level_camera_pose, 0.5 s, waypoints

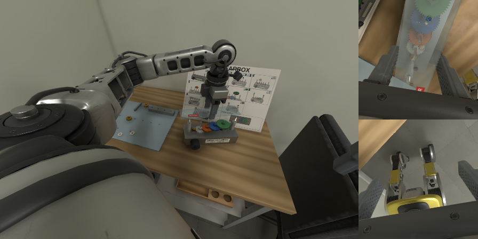R 254 144 30, 0 100 0, 71 0 -71, 110. L 122 303 376, -1 100 0, 11 0 -99, 55. Base. Head 45 43. Camera 467, 0 68 73, 100 0 0
R564536258500600500571500429110 L530576344499600500511500401055 B500500500 E500500

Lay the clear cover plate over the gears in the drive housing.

L536580344500600500505500400045 E499500
